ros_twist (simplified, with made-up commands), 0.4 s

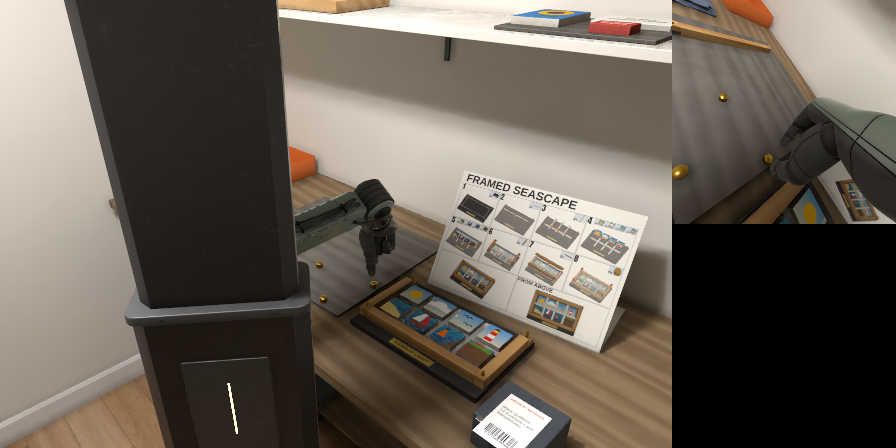R 314 -286 81, -1 -1 -100, 96 -29 -1, 17, tips 20 31 149, 21 81 150, 8 53 89, -13 48 79. Base. Camera -776 -137 782, 88 -5 -47, -7 -100 -3

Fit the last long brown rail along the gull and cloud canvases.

twist: {linear: {x: 0.221, y: 0.096, z: 0.002}, angular: {x: 0.00, y: 0.00, z: 0.61}}
gripper: {position: 0.017}
thumb: {thumb_x: 0.000, thumb_y: 0.000, thumb_z: 0.000}
index: {index_x: 0.000, index_y: 0.000, index_z: 0.000}
middle: {middle_x: 0.000, middle_y: -0.003, middle_z: 0.001}
ring: {ring_x: 0.000, ring_y: 0.000, ring_z: 0.000}
cmd_vel: {linear: {x: 0.000, y: 0.000}, angular: {z: 0.000}}
